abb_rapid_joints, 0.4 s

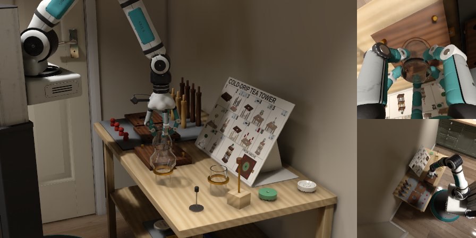R joints 38 31 124 0 24 -36, 393 -264 107, 1 -1 -100, 100 -4 1, 47, tips 0 -32 145, 30 -8 145, 18 25 145, -18 27 146, -30 -11 146. Torso joints 682. Base. Camera -603 -1648 715, 58 75 -31, 79 -61 0
MoveAbsJ [38.5,31.3,123.9,0.0,24.2,-36.3], vmax, fine, tool0;
g_MoveTo 47.2;
Set_thumb [0.0,-31.9,145.2];
Set_index [29.7,-8.1,145.4];
Set_middle [18.5,24.7,145.4];
Set_ring [-17.6,26.9,145.7];
Set_little [-30.2,-11.2,145.8];
Set_torso [681.9];
Set_base [0.0,0.0,0.0];

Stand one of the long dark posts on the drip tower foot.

MoveAbsJ [38.4,26.9,124.6,0.0,27.9,-36.2], vmax, fine, tool0;
g_MoveTo 56.3;
Set_thumb [0.0,-36.0,146.3];
Set_index [34.8,-10.9,146.6];
Set_middle [21.5,29.4,146.6];
Set_ring [-21.5,29.4,146.8];
Set_little [-34.4,-11.6,146.1];
Set_base [-0.1,0.1,0.0];
